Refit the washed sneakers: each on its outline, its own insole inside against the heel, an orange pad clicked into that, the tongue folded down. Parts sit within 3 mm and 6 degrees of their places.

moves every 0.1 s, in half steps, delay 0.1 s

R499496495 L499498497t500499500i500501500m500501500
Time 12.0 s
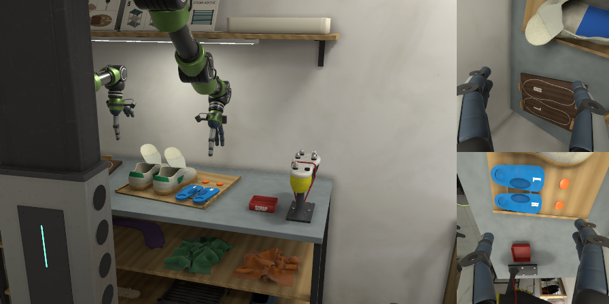C517 R489621672500600500522500598126t500425646i512574647m488574647e475535609 L387610719510588547481548414126t500575645i512426647m488426647e365547623

R500500500505500499500 L508494498503494499500t500491500i500509500m500509500
R501504510515500497500 L523490497505488496500t500488500i500512500m500512500
R507510525534500494500 L551480495509472492500t500496501i500502501m500502501
R508512542553500489500 L582470490512454486500t500486503i500510502m500510502
R507508527564500486500 L609462479511440481500t500499500i500501500m500501500
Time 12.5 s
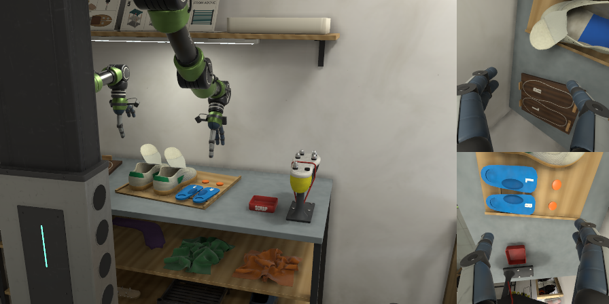C517 R489622675501600507522493597126t500425646i512574647m488574647e475539606 L390609719509587549487550414113t500566646i512435647m488435647e367548622

R501498498564500486500 L623458467507432476500t500487501i500512501m500512501
R490488448557500489500 L629460452502428473500t500479500i500516501m500516501
R481482401547500490500 L628462438498430471500t500502499i500499499m500499499
R473478367537500491500 L622466427492432470500t500493500i500506500m500506500
R468478350527500493500 L616468419486436471500t500514498i500490498m500490498
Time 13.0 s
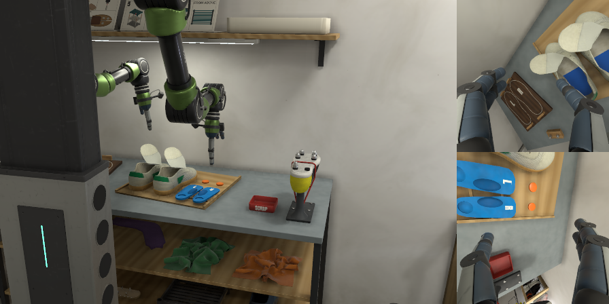C517 R489622671510587548519451585126t500425646i512574647m488574647e469562578 L416600711496584554538551423089t500552648i512446649m488446649e375550616

R465482344519500495500 L611472411480440470500t500509498
R466486342513500498500 L608476405477446473500
R466490342507500500500 L602476402474450473500
R466492342 L600476398470454476500
R465496344500500500500 L595474395467456477500
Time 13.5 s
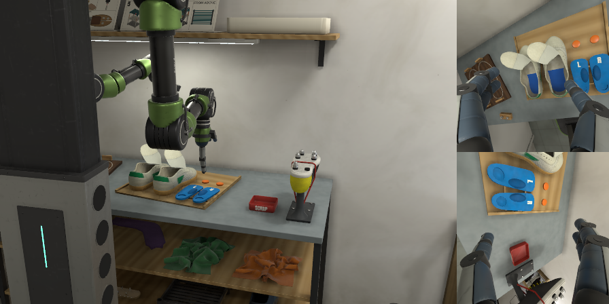C517 R482618640513581557518441579126t500425646i512574647m488574647e460572541 L439595693494592539574531441106t500562646i512439647m488439647e382552610

R465498344496500500500 L591474393466458478500
R467498345492500502500 L585474392465462480500
R467500345489500503500 L581472392464466482500
R466502347487500502500 L567476407469472487500
R466502347485500503500 L551480428475480491500
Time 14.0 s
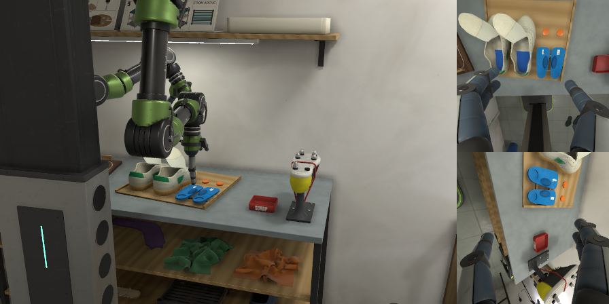C517 R476618611512583555518444581126t500425646i512574647m488574647e454568511 L455591673498598518590509458107t500562646i512439647m488439647e387553604

R466502347482500503500 L530488452483486493500
R466502347482500503500
R466502351481500505500 L504496489
R466500354481500505500
R471500375482500503500
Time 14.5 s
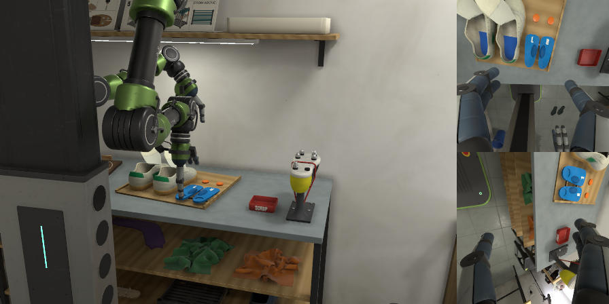C517 R469619577509589544520455587126t500425646i512574647m488574647e448556486 L462588663502600506594500466107t500562646i512439647m488439647e389553602

R477500404486500501500
R487500439490500501500
R493500468
hold
hold
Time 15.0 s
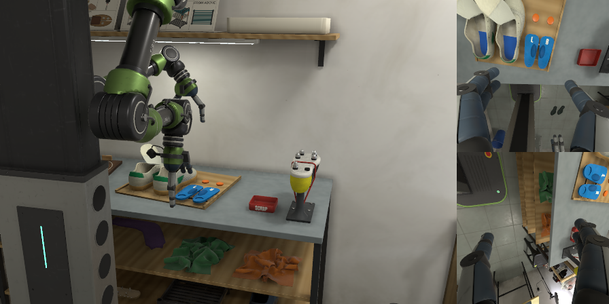C517 R465619562508593537520462590126t500425646i512574647m488574647e445547474 L463588663502600506594500466107t500562646i512439647m488439647e389553603

hold
L497498498
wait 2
R497498498 L495498497
R496498495
hold
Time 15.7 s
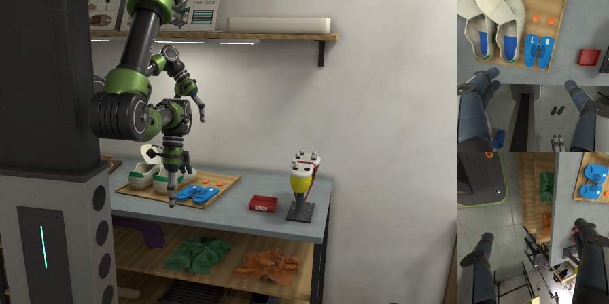C517 R465619561508593536520463591126t500425646i512574647m488574647e445547474 L462588663502600506594500466107t500562646i512439647m488439647e389553603

R498498496
L498498496
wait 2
R498500499
R498506499e503508499 L498504499e500506500
R497520498e503520499 L497518498e500520500
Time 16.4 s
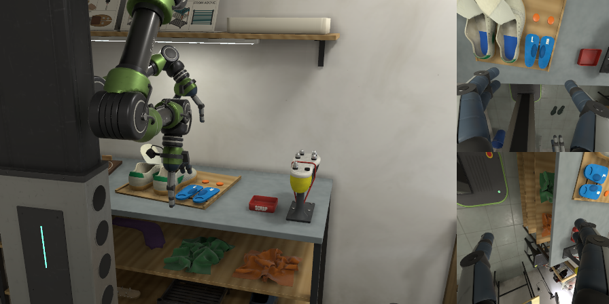C517 R465619561508593536520463591126t500425646i512574647m488574647e445546474 L462588663502600506594500466107t500562646i512439647m488439647e389553602

R497534498e503536499 L497534498e500536500
R497550498e501548498 L497548498e500548500
R498562499e500554500 L499560497e500554500
R498564499e500556500 L499564497e498556499
R499560497e500556500 L499560497e500556500
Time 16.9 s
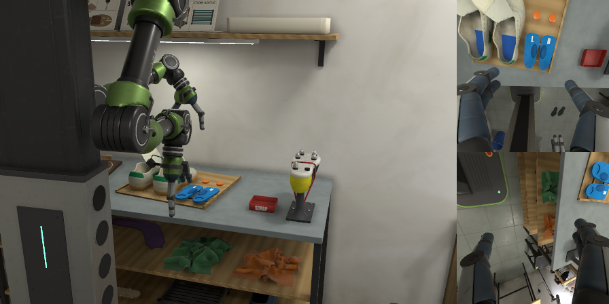C517 R465628561508593537520463591126t500425646i512574647m488574647e446553474 L462597663502600506594500466107t500562646i512439647m488439647e388560602

R499556497e500556500 L497556498e500556500
R498556496e500554500 L497554498e500556500
R498554496e500554500 L497554498e500554500
R497554498e500554500 L498554499e500554500
R498554499e500554500 L498552499e502554501
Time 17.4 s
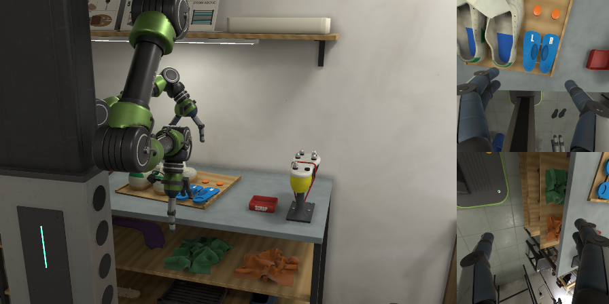C517 R465640561508593536520463591126t500425646i512574647m488574647e446564474 L462609663502600506594500466107t500562646i512439647m488439647e388572602

R498552499e500554500 L499550497e502554501
R498552499e500554500 L499550497e500554500
R498550499e500554500 L498550496e500554500
R499552497e500554500 L497550498e500554500
R499548497e501554498 L497548498e502554501
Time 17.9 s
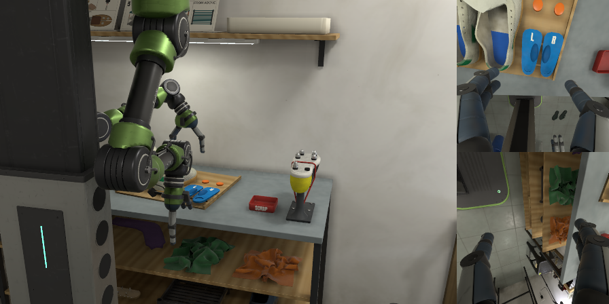C517 R465651561508593536520463591126t500425646i512574647m488574647e446575474 L462620662502600506594500466107t500562646i512439647m488439647e388583602

R499542497e499552497 L498542499e502554504
R498528499e499540497 L498528499e502540504
hold
hold
hold
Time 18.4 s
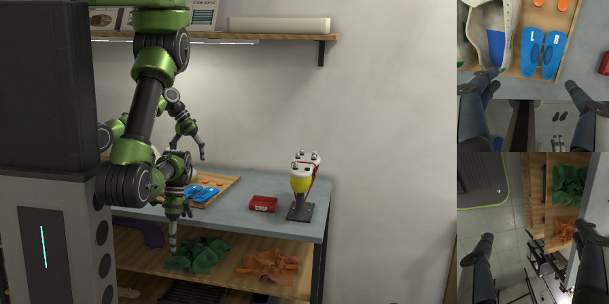C517 R465657561508593536520463591126t500425646i512574647m488574647e446585474 L462626663502600506594500466107t500562646i512439647m488439647e389592602

hold
B502502499
B507510498
B516522495
B524533492
B530541491
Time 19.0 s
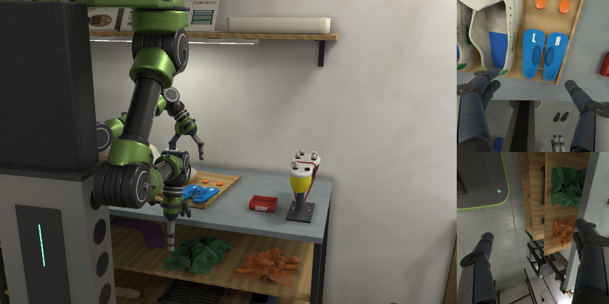C517 R462658564508593537521462590126t500425646i512574647m488574647e442585478 L460626665502600507594501466107t500562646i512439647m488439647e385592607

B533546490
R496500502 B533546490
B531542490
B526535492
B519526494
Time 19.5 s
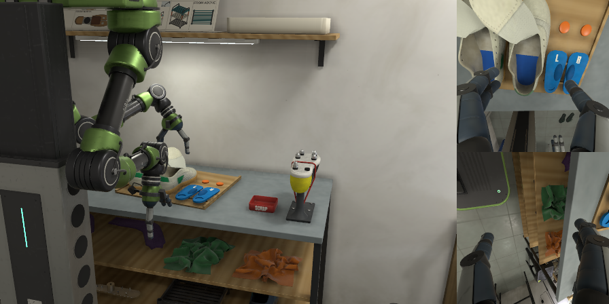C517 R443658586510593536524463590126t500425646i512574647m488574647e420585498 L444627687503600506593500462107t500562646i512439647m488439647e369592630

B511515496
hold
hold
hold
hold
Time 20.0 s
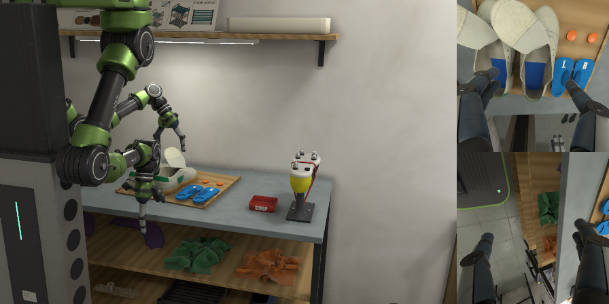C517 R438658591510593536525463589126t500425646i512574647m488574647e413585505 L441627693503600506592500461107t500562646i512439647m488439647e364592637

hold
hold
hold
hold
hold
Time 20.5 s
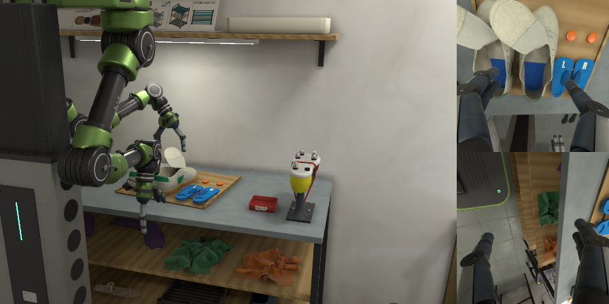C517 R438658592510593536525463589126t500425646i512574647m488574647e414585505 L441627693503600506592500461107t500562646i512439647m488439647e364592637

hold
hold
hold
hold
L500496496
